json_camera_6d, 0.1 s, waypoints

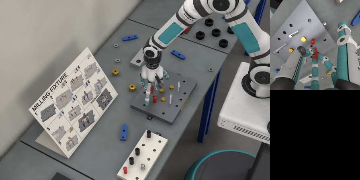R 80 -12 1823, 2 66 75, -83 -40 38, 10, tips 0 -13 145, 96 -31 143, 8 11 146, -7 10 146, -90 -29 145. Base. Camera 1497, -2 -65 -76
{"arm": {"position": [0.080, -0.012, 1.823], "rotation": [-0.552, 0.638, -0.537, -0.833, -0.404, 0.377], "gripper": 0.010, "thumb": [0.000, -0.013, 0.145], "index": [0.096, -0.031, 0.143], "middle": [0.008, 0.011, 0.146], "ring": [-0.007, 0.010, 0.146], "little": [-0.090, -0.029, 0.145]}, "base": [0.000, 0.000, 0.000]}

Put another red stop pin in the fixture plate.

{"arm": {"position": [0.092, -0.005, 1.865], "rotation": [-0.555, 0.639, -0.533, -0.832, -0.408, 0.377], "gripper": 0.000, "thumb": [0.000, 0.005, 0.133], "index": [0.095, -0.031, 0.143], "middle": [-0.003, -0.004, 0.135], "ring": [0.004, -0.004, 0.135], "little": [-0.090, -0.030, 0.145]}, "base": [0.000, 0.000, 0.000]}
